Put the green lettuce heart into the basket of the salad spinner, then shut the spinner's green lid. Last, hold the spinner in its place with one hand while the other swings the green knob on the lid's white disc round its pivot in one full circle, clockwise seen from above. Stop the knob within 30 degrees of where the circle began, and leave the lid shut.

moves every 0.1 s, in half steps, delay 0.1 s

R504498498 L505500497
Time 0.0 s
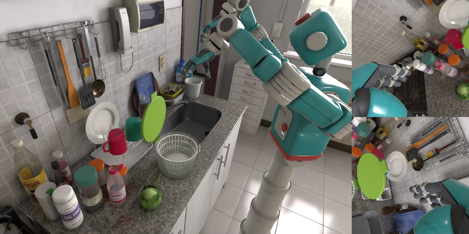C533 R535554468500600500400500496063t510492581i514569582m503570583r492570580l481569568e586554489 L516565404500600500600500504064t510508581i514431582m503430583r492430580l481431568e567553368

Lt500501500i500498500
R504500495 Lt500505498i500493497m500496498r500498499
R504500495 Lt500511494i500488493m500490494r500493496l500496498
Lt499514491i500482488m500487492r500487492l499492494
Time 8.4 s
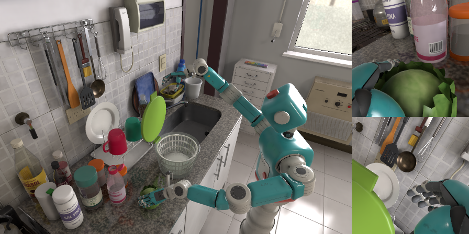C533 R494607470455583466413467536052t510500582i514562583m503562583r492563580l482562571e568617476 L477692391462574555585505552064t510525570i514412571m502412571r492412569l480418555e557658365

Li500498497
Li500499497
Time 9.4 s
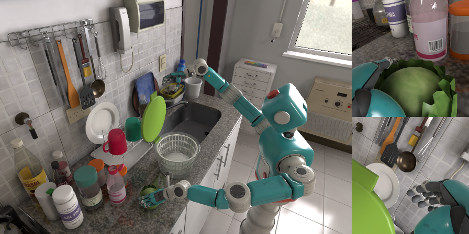C533 R494607470455583466413467536052t510500582i514562583m503562583r492563580l482562571e568617476 L477692391462574555585505552064t511525570i514417574m503418575r492418573l481421559e557658365

Lt499493504i499504501r500501500
Lt498493505l500501501
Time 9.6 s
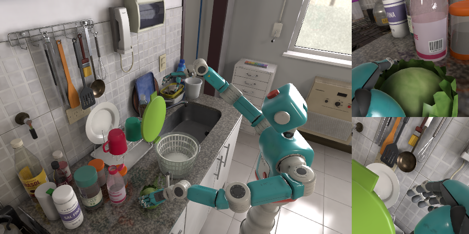C533 R494607470455583466413467536052t510500582i514562583m503562583r492563580l482562571e568617476 L477692391462574555585505552064t512525570i514418574m503418576r492418573l481421560e557658365

L508498498i500504502m500502501
Lt496495504l500501501
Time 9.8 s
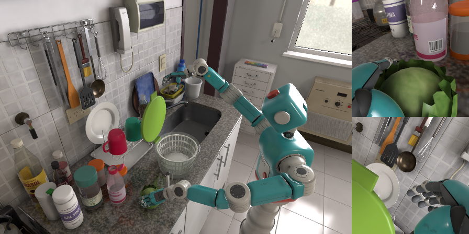C533 R494607470455583466413467536052t510500582i514562583m503562583r492563580l482562571e568617476 L478692391462574555585505552064t512523572i514419574m503418575r492418573l481422560e557658365

L510496497
L510496497i500504503m500503502l501501501
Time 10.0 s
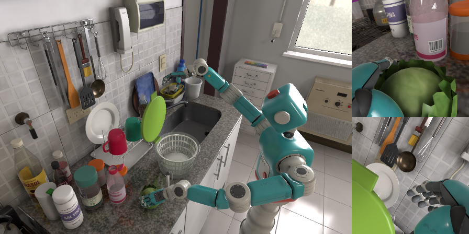C533 R494607470455583466413467536052t510500582i514562583m503562583r492563580l482562571e568617476 L477692391462574555585505552064t511521573i514419575m503419576r492419573l481423561e557658364

L510496497t498497502i500505503m500503502
L509496495t499497502i499505503m500504502
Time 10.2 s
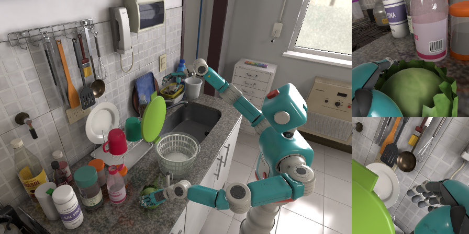C533 R494607470455583466413467536052t510500582i514562583m503562583r492563580l482562571e568617476 L478692391462574555585505552064t510520574i515420576m503420577r492419574l481423561e558658364

Lt500496502i499506503m500504502
L510496497t500495502i499507503m500504502
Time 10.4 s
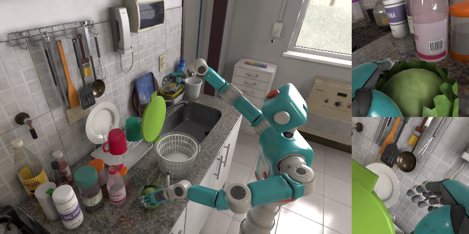C533 R494607470455583466413467536052t510500582i514562583m503562583r492563580l482562571e568617476 L478692391462574555585505552064t510519575i515421577m503421578r492419574l481423561e558658364

L510496497t500494503i499507503m500505502
L510496497t500493503i499508503m499506502r500501501
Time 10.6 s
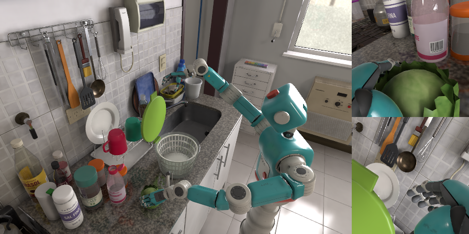C533 R494607470455583466413467536052t510500582i514562583m503562583r492563580l482562571e568617476 L478692391462574555585505552064t511517576i515423577m503423578r492419574l482423561e558657363

Lt500492504i499508504m499506502
Lt500491504i499509504
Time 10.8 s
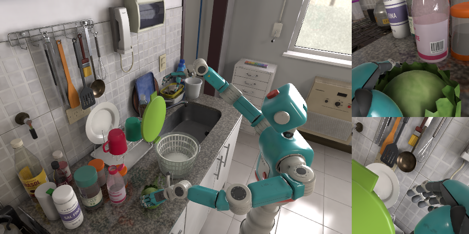C533 R494607470455583466413467536052t510500582i514562583m503562583r492563580l482562571e568617476 L478691390462574555585505552064t511516576i514424578m503424579r492420574l482423561e558657363

Lt500490505i499509504m500506502r500502501
Lt499488505i499511504m500507502r500502501
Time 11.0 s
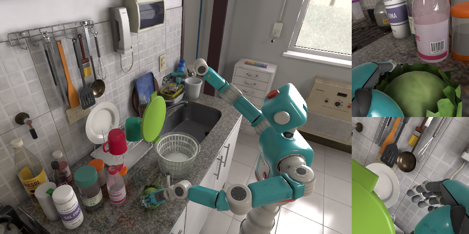C533 R494607470455583466413467536052t510500582i514562583m503562583r492563580l482562571e568617476 L478691390462574555585505552064t511515577i514425579m502425580r492420574l482423561e558657363

L508494498t499486504i499512503m500507502r500502501
L509482500t499484505i499513504m501508502r500502501
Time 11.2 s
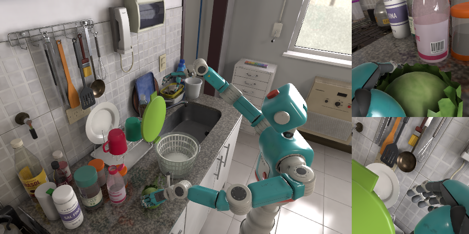C533 R494607470455583466413467536052t510500582i514562583m503562583r492563580l482562571e568617476 L478691390462574555585505552064t511515578i514426580m502426580r492421575l482423561e558657363

L508464503m501508502r500502501
L508444503t500485504i500512503
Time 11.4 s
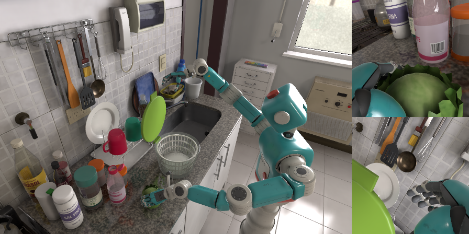C533 R494607470455583466413467536052t510500582i514562583m503562583r492563580l482562571e568617476 L478689391462574555585505552064t510513578i514428580m502428581r492423576l482423561e558656361

L511428508500502500500
L515412515498506501500
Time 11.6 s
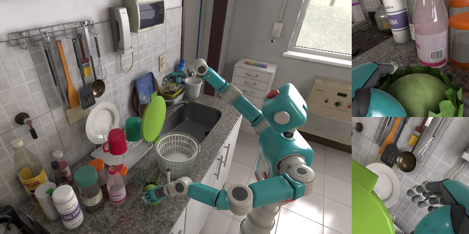C533 R494607470455583466413467536052t510500582i514562583m503562583r492563580l482562571e568617477 L478683391462574555585505552064t510513578i514429581m503428582r492423576l482423561e557653360

L518402527499510503500
L522400538499512503500t502485504m500506501r500501501
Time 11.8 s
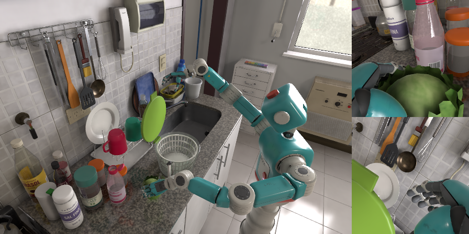C533 R494607470455583466413467536052t510500582i514562583m503562583r492563580l482562571e568617477 L479674393463574556587506550064t510513578i514429581m503429582r492424576l482423561e557648358

L527404551496516502500
L531412563496520500500
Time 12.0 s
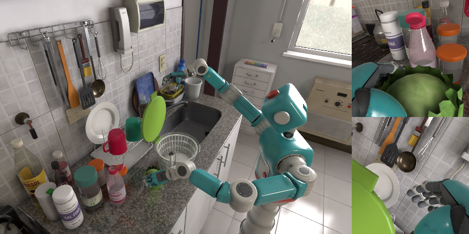C533 R494607470455583466413467536052t510500582i514562583m503562583r492563580l482562571e568617477 L481663398465574557589507546064t510512579i514429581m503429582r492424577l482423561e557643359

L537426575495522498500m500507501r500502501
L544442583495524498500
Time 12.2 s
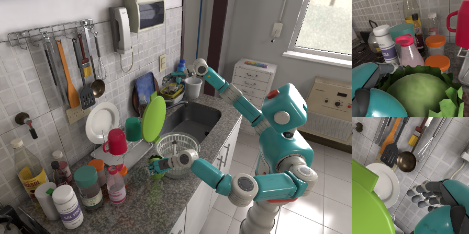C533 R494607470455583466413467536052t510500582i514562583m503562583r492563580l482562571e568617477 L484655405469576558592508539064t511512579i514429581m503429582r492424577l482423561e556638363

L549462589492528497500
L553486592491530496500r500502501
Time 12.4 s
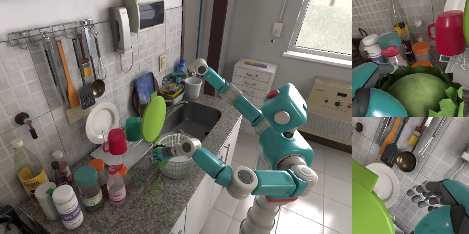C533 R494607470455583466413467536052t510500582i514562583m503562583r492563580l482562571e568617476 L489649415475577558595508530064t511512579i514429581m502429582r492426578l482423561e556636367

L553510592490530494500
L552534586489530492500
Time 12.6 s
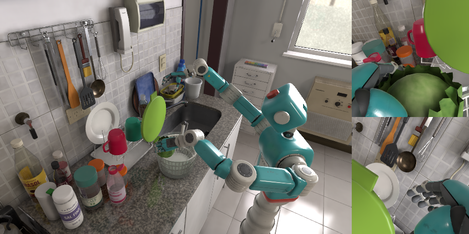C533 R494607470455583466413467536052t510500582i514562583m503562583r492563580l482562571e568617476 L494649425483580558598507519064t511511579i514430581m502429582r492427578l482423561e556635372

L547556577489530492500
L540576560489526492500t499487503r500502501
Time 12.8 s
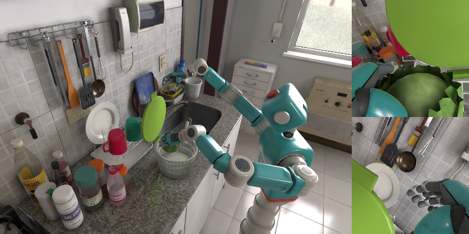C533 R494607470455583466413467536052t510500582i514562583m503562583r492563580l482562571e568617476 L499653434492583556600504508064t512511579i514430581m502429582r492427578l482423561e555637377

L533588546491520491500
L525594530492516493500t499486503i499512504m500509502
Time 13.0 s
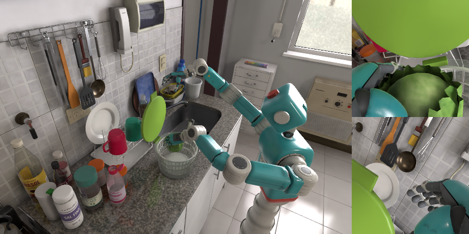C533 R494607470455583466413467536052t510500582i514562583m503562583r492563580l482562571e568617476 L502662440499585553600501499064t511511579i514430581m503429582r492428579l482423561e556641380

L516590517494512497500t499485503r500503501
L510576506496506497500
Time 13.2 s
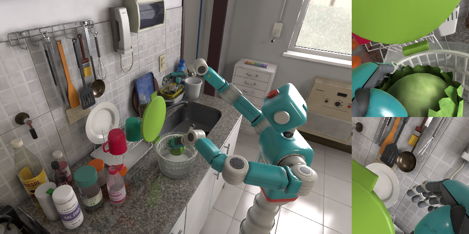C533 R494607470455583466413467536052t510500582i514562583m503562583r492563580l482562571e568617476 L504672444504586550600499493064t511511579i514429581m502430583r492428579l482423561e556646383

L508558498497504499500i500512503m500507501r500504501
L507540496
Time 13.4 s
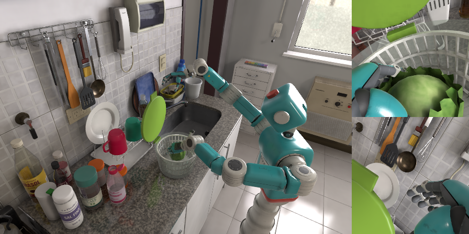C533 R494607470455583466413467536052t510500582i514562583m503562583r492563580l482562571e568617476 L505680444506587549600498492064t511511579i514430582m502431583r492429579l482423561e556649384

L506524495500500500500m501506500r500507502
L507510496t499485503i499508502r500508502
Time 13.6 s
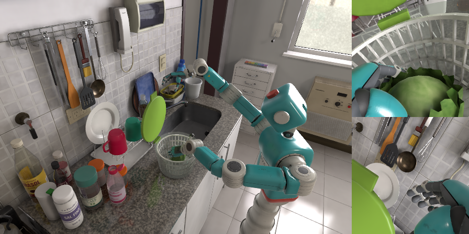C533 R494607470455583466413467536052t510500582i514562583m503562583r492563580l482562571e568617476 L505684444506587549600498491064t511511579i515432582m501431583r492430580l482423561e557650384

hold
hold
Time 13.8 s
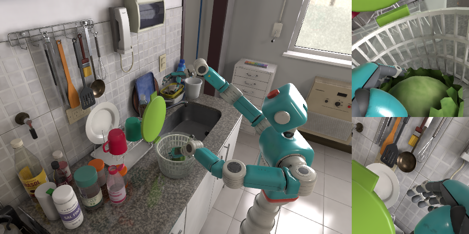C533 R494606470455583466413467536052t510500582i514562583m503562583r492563580l482562571e568617476 L505684444506587549600498491064t512511579i515432583m502432583r492431580l482423561e557651384

hold
L504504498t497487502i499506501m501504500r500504501
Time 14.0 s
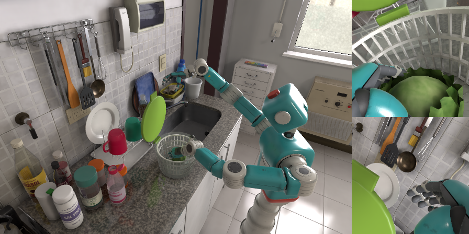C533 R494607470455583466413467536052t510500582i514562583m503562583r492563580l482562571e568617476 L505684444506587549600498491064t513511580i515432583m502432583r492432581l482423561e557651384

Lt498495501i499502500m500501500r500501500
Lt500501500i500499500m500499500r500499500l500499499
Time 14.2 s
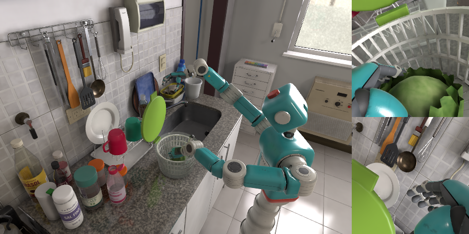C533 R494607470455583466413467536052t510500582i514562583m503562583r492563580l482562571e568617476 L505684444506587549600498491064t513510580i515432583m502432583r492432581l482423561e557651384

Lt500504498i500497498m500497499r500497499l499498498
Lt500506497i500495498m500495498r500495498l499496496
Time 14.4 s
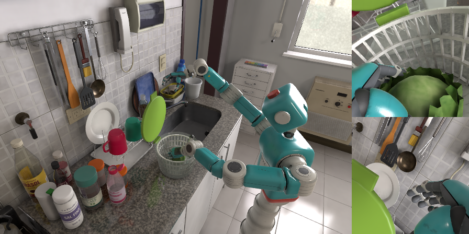C533 R494607470455583466413467536052t510500582i514562583m503562583r492563580l482562571e568617476 L505684444506587549600498491064t514512579i515430582m502431583r492431580l482423561e557651384

Lt497509494i500482488m500483490r500484490l499496495
Lt495511489i499483487m500485491r500486491l499495494
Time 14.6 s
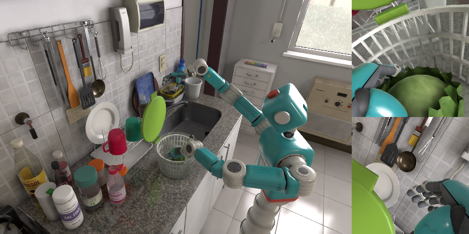C533 R494607470455583466413467536052t510500582i514562583m503562583r492563580l482562571e568617476 L505685444506587549600498491064t514516577i515428581m502428581r492428579l481421559e557651384

Lt497508491i499486488m501488491l499497496
Lt499503496i499496495m501495496r500495496
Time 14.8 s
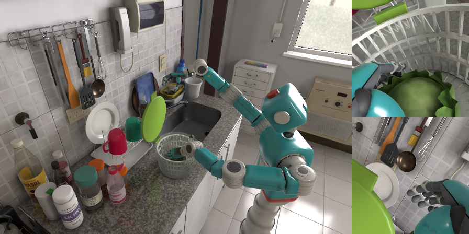C533 R494607470455583466413467536052t510500582i514562583m503562583r492563580l482562571e568617476 L505685444506587549600498491064t511523572i515415573m502416574r492417572l480419557e557651384

Li500500499
Li500502502
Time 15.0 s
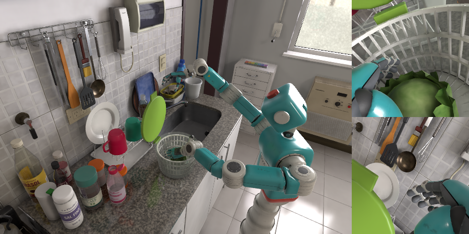C533 R494607470455583466413467536052t510500582i514562583m503562583r492563580l482562571e568617476 L505685444506587549600498491064t510524569i514412569m503413572r492414570l480419557e557651384

L506482495t500500501
L506464495
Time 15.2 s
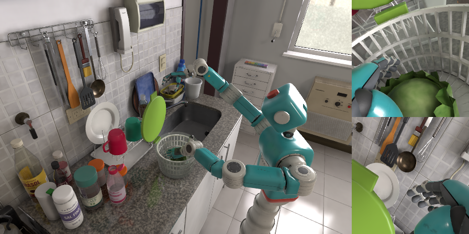C533 R494607470455583466413467536052t510500582i514562583m503562583r492563580l482562571e568617476 L505685444506587549600498491064t510524570i514413570m503413572r491413569l480419557e557650384

L507448492501502502500
L508442489500502504500
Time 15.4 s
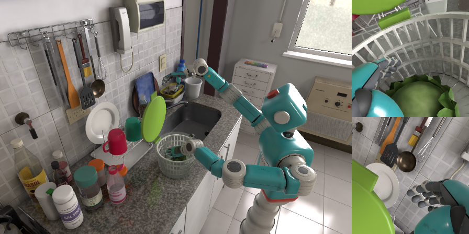C533 R494607470455583466413467536052t510500582i514562583m503562583r492563580l482562571e568617476 L505680444506587549600498491064t510524570i514414571m503413572r491413569l480418556e556648383

L506458490500502504500
L505480493
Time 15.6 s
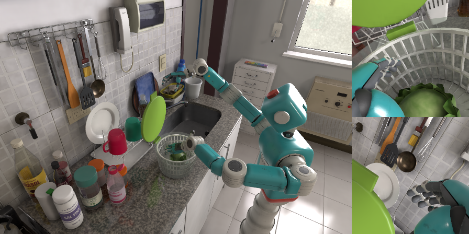C533 R494607470455583466413467536052t510500582i514562583m503562583r492563580l482562571e568617476 L505674443505587549600500490064t510524570i514414571m503413572r491413569l480418556e556645381

hold
hold
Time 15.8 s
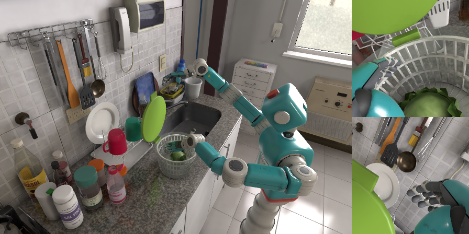C533 R494607470455583466413467536052t510500582i514562583m503562583r492563580l482562571e568617476 L505673443505587549599500490064t510524571i514414571m503413572r491413569l480418556e556645381

L505500497
hold
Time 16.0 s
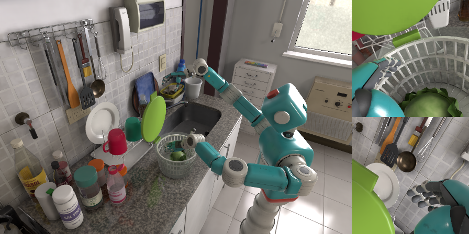C533 R494607470455583466413467536052t510500582i514562583m503562583r492563580l482562571e568617476 L505673443505587549599500490064t510524571i514414571m503413572r491413569l480418556e556645381

hold
L509498495
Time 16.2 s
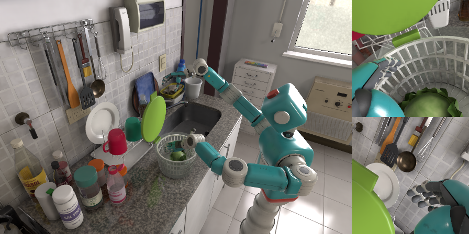C533 R494607470455583466413467536052t510500582i514562583m503562583r492563580l482562571e568617476 L505673443505587549599500490064t510524571i514414571m503413572r491413569l480418556e556645381

L511498494
hold
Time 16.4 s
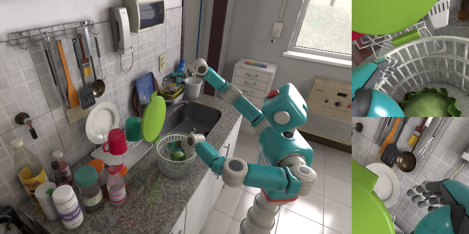C533 R494607470455583466413467536052t510500582i514562583m503562583r492563580l482562571e568617476 L505673443505587549599500490064t510524571i514414571m503413572r491413569l480418556e556645380

hold
hold
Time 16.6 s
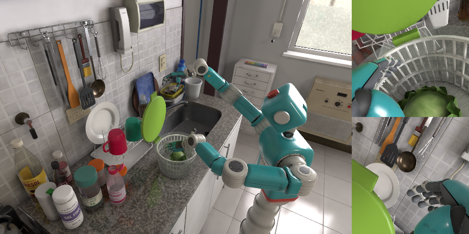C533 R494607470455583466413467536052t510500582i514562583m503562583r492563580l482562571e568617476 L506673442505587549599500490064t510524571i514414571m503413572r491413569l480418556e555645380

L508468480501504506500t500496503i500508506m500509506r500508506l501507507
L510438463503510514500t500490507i500512508m500512508r500512508l502511510e496470453
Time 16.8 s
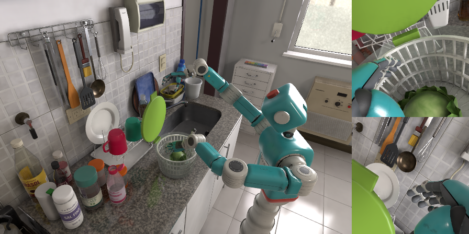C533 R494607470455583466413467536052t510500582i514562583m503562583r492563580l482562571e568617476 L506673442505587549599500489064t510524571i514414571m503413572r491413569l480418556e555644378

L514434441505516522500t500489507i500512508m500512508r500512508l501511509
L519446425508520528500t500492506i500512507m500512507r500512506l500510507
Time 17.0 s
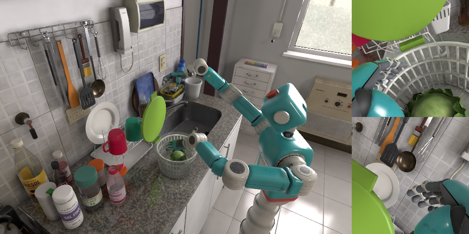C533 R494607470455583466413467536052t510500582i514562583m503562583r492563580l482562571e568617476 L506665438501587550599507485064t510519575i514422577m503422578r492422575l482427565e555640370

L523468418509522529500t500495503i500511504m500512504r500511504
L527490418508522532500t500496502i500512503m500512502r500511502l500504502
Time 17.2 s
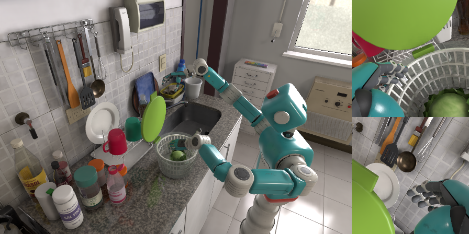C533 R494607470455583466413467536052t510500582i514562583m503562583r492563580l482562571e568617476 L508660430496585552596518478064t510513578i514428581m503428582r492428579l482433568e557641359

L533508420508522532500t500496502i500503501m500505500l500503502
L538520422507522530500t500494503i500503500m500504500r500504500
